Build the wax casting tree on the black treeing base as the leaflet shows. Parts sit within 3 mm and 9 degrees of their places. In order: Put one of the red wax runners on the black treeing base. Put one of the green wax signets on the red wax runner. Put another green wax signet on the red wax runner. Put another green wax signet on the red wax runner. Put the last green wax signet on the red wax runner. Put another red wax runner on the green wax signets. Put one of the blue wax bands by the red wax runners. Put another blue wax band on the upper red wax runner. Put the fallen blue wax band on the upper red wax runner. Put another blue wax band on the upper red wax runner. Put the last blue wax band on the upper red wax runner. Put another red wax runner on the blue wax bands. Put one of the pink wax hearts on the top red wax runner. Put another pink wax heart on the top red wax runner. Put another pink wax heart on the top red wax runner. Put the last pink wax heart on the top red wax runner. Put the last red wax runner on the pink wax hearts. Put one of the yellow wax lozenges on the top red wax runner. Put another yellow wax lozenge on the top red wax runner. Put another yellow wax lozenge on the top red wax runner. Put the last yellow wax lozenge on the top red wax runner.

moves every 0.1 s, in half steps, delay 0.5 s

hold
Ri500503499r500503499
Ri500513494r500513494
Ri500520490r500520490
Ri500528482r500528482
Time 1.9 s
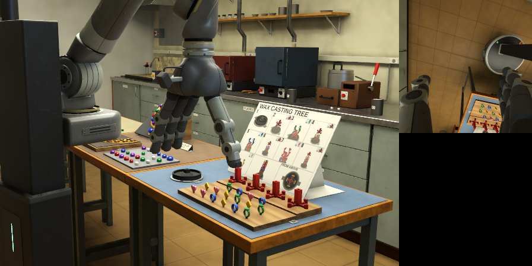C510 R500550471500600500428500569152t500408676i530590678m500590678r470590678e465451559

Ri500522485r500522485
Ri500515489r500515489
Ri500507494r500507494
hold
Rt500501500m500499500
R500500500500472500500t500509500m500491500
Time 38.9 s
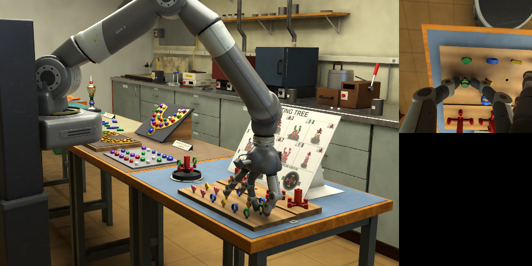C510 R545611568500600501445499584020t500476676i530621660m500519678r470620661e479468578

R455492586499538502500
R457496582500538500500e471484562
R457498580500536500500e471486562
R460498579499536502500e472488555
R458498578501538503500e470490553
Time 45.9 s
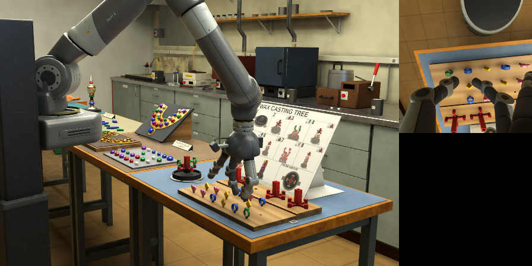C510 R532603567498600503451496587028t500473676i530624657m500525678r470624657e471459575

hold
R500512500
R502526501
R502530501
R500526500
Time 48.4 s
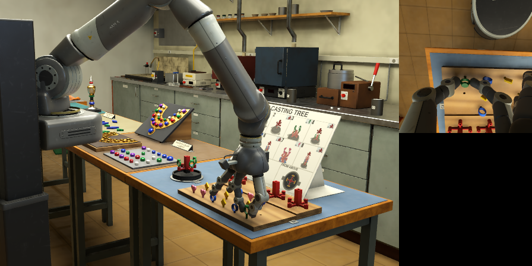C510 R534607562499600504447496585019t500477676i530620661m500519678r470619662e473461572

R457486601499536502500e466478570
R458488600500536500500e464482570
R459488598500536500500
R460488596499536502500
R460488596499536502500
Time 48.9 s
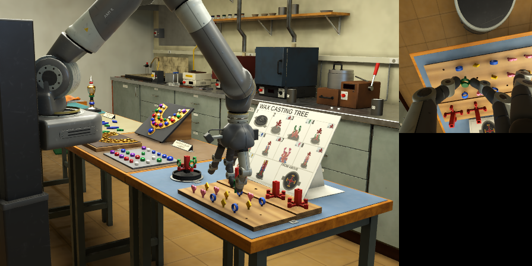C510 R525597582500600503470497595019t500477676i530614666m500520678r470616664e463450588

R457490597500536500500
R460488596500536500500
R460488596502536501500
R460490596502538501500
R458490595500538500500
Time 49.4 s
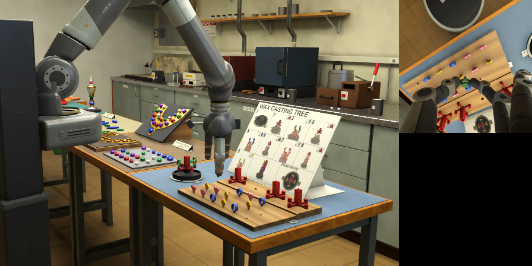C510 R513593612500600502508498600019t500477676i530614666m500520678r470616664e452446605

R458488600500536500500
R458488600501536498500
R458490600501536498500e451506554
R458494600502536501500
R458506600502534501500
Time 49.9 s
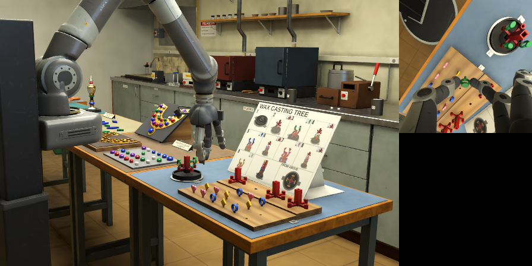C510 R501590639501600502543498590019t500477676i530614666m500520678r470616664e441444619

R460522594501530498500
R469542574501526498500
R477556551503524499500
R490552524502516501500
R498536506502508501500
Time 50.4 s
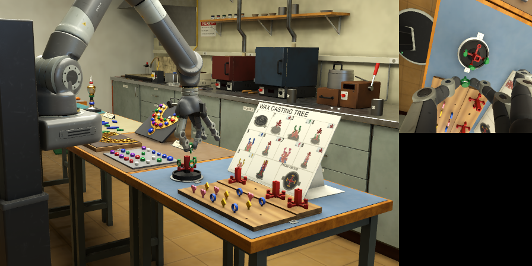C510 R490588666502600502571497570019t500477676i530614666m500520678r470616664e429447634

R500516500
R500504500
hold
hold
R500504500497500503500
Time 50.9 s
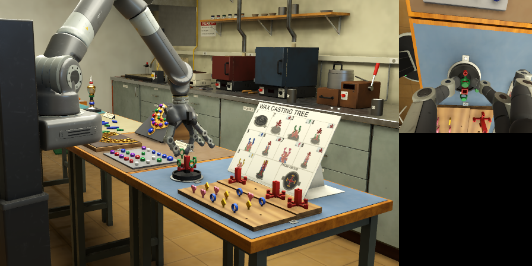C510 R485600679503600501583497556019t500477676i530614666m500520678r470616664e427456646

R502508501493500506500
R502510501
R502510501
R498510499
R500510500
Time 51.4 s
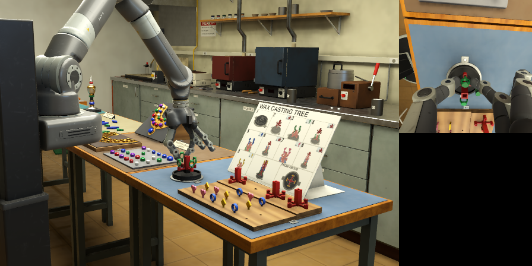C510 R485601679502600501583498556019t500477676i530614666m500520678r470616664e428456646

R500510500
R501508498
hold
hold
hold
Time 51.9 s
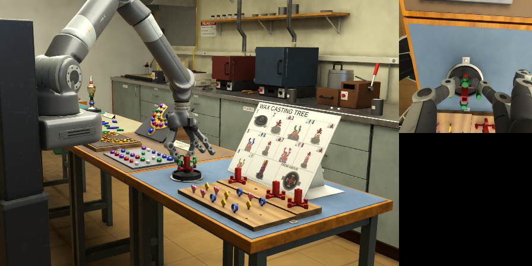C510 R485604679500600499583500556019t500477676i530614666m500520678r470616664e430459648

hold
hold
R500498500t500502500i500503498m500498500
Rt500501500i500501500m500499500
R500498500t500498500m500501500
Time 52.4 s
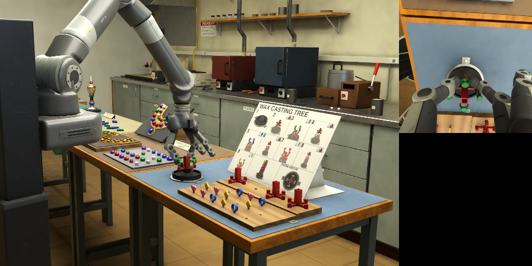C510 R485605679501600499583500556019t500477676i530614666m500520678r470616664e430460648

R500496500t500497500m500503500
R500494500t500497500
R500490500
R501480498500496500500i500505496m500502500r500504497
R503468497500492500500i500508494r500506495
R512458492499480502500i500508493r500506495
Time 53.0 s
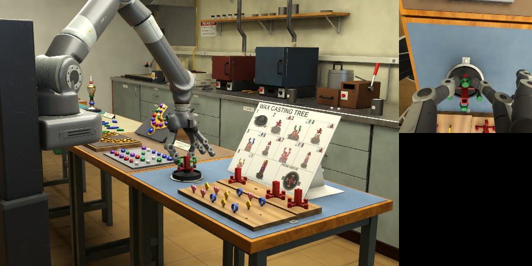C510 R485605679501600499583500556022t500475676i530614666m500521678r470616664e430459648

R524452484499468502500i500506495r500505496
R536462475500462500500i500504497
R543474472500462500500e523490475
R544486470499462502500e528496479
R544492470499462502500i500501499
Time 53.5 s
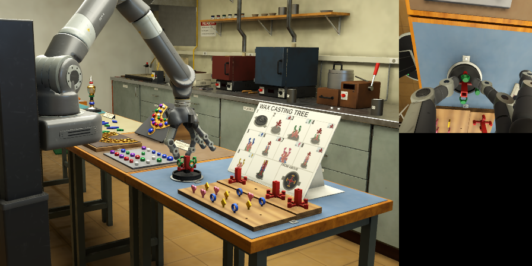C510 R486598678501600499578500562027t500474676i530620661m500524678r470621660e429455644

R546498471500462500500
R544500470500462500500r500500499
R542504469500464500500
R542504471500464500500r500501499
R542506471500462500500
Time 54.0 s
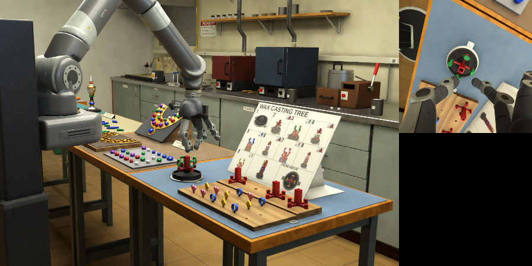C510 R497591670500600499550501586027t500474676i530623659m500524678r470624657e436452637

R543506472500462500500
R543506474500462500500
R542508471500462500500
R544508470500462500500
R544508470502464501500
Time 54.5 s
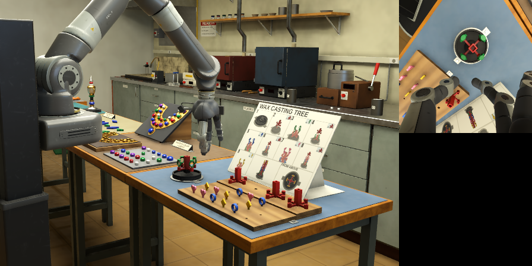C510 R510592662500600499512501599027t500474676i530623659m500524678r470625656e446454631

R545508468502464501500
R546510466500462500500
R549512468501462498500
R547516469501464498500
R538516474500472500500
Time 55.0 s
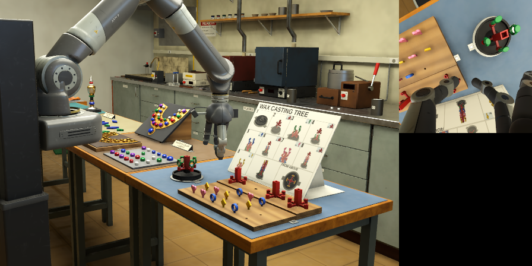C510 R521594655500600499479501598027t500474676i530623659m500524678r470625657e456457624

R526516482500480500500
R512510492
hold
R500500500
hold
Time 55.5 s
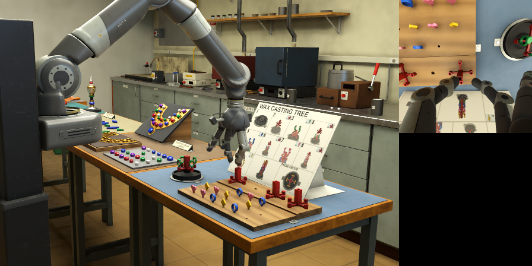C510 R534598646500600500446500584027t500474676i530623659m500524678r470625657e466462617

hold
R498512499
R498524499
R500528500e507514509
R501526498e507514509
R498520499
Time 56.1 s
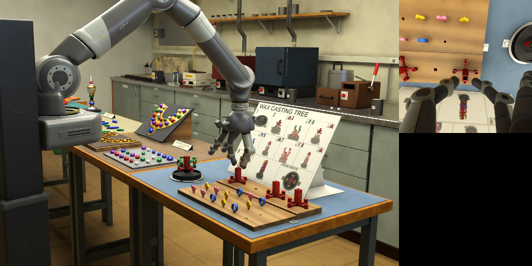C510 R535599645500600500445500583027t500474676i530623659m500524678r470625657e467464616

R500510500
R502504501
hold
hold
hold
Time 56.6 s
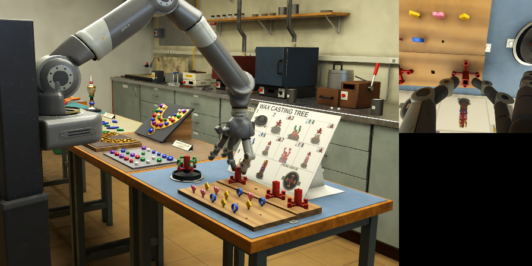C510 R535605645500600500445500583027t500474676i530623659m500524678r470625657e470467618

Rt500509500m500491500
Rt500503499i500501499m500496499r500499501
Rt500505499i500498501m500493498r500494505
Rt500506500i500502498m500494500r500499500
Rt500505500m500496500r500501499
Rt500499500m500501500
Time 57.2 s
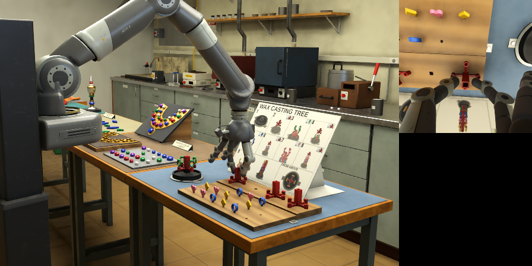C510 R535606645500600500445500583025t500475676i530623659m500523679r470625657e470468618

Rt500501499i500503497m500496498r500500501
Rt500502498i500498501m500494497r500493506
R500492500t500504499i500496503m500494498
R498478499t500504499i500497503r500493506
R486462507i500499501r500498501
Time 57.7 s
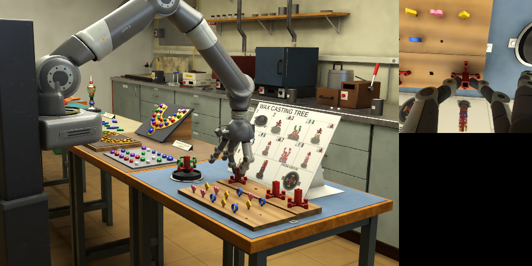C510 R535606645500600500445500583015t500480676i530621660m500518678r470625657e470467618

R467452519
R443450535i500499500r500500499
R424454545r500495503
R413460551r500493505
R410464553i500495503r500493505
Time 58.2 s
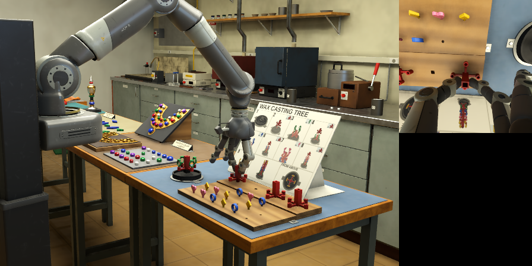C510 R534602645500600500445500583013t500481676i530615665m500516677r470614666e467464618

R409466554i500493505r500495503
R409468554
R413474551
R421480546e452480513
R440492537e464488514
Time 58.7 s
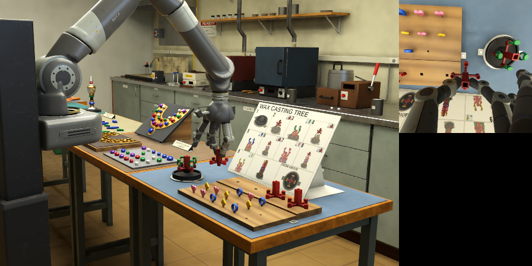C510 R511589659501600500445501583012t500481676i530611667m500516677r470607670e452452621

R465506523
R486510509
hold
R500502500502500501500
R500500500
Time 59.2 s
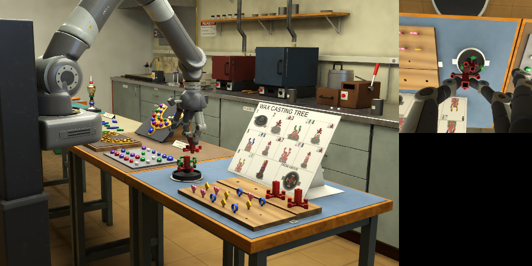C510 R491584671501600500445501583012t500481676i530606671m500516677r470605671e438445624

hold
R500502500
R498506499500498500500
R500510500
R501512498
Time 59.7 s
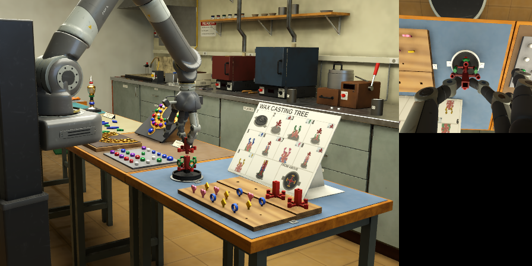C510 R489585672500600500445500583012t500481676i530606671m500516677r470605671e438446625

R500512500502500501500
R500514500
R500514500
R500510500
R500504500
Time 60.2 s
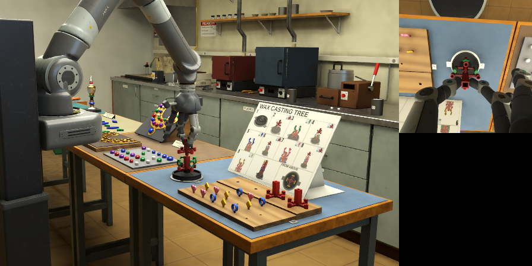C510 R489588672500600500444500583012t500481676i530606671m500516677r470605671e439446625

hold
R500500500
hold
hold
Rt500501499m500497499
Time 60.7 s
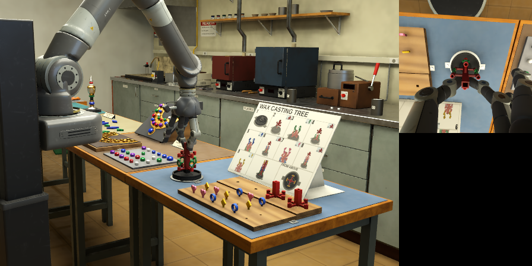C510 R489590672500600501444499583012t500481676i530606671m500516677r470605671e441448626

R500498500t500499500m500499500
Rt500498500m500502500
R500496500t500497500m500503500
R500494500t500496500m500504500
R500490500t500495500i500505497m500505500r500505497
R501480498i500511492r500512492
R502470494i500512491m500503500r500514490
